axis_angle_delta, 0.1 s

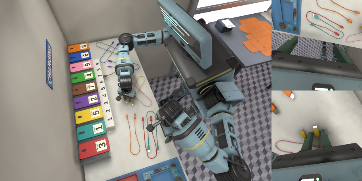R 468 -33 871, 0 1 -100, 80 -60 -1, 27. L 368 298 1092, 1 1 -100, -2 -100 -1, 110. Base. Camera 565 502 1857, -15 -51 -85, -96 28 0

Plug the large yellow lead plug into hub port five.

right position: 0.0 0.0 -1.1; rotation: 0.51 -0.45 -0.74 0.1
left position: 0.0 0.0 0.0
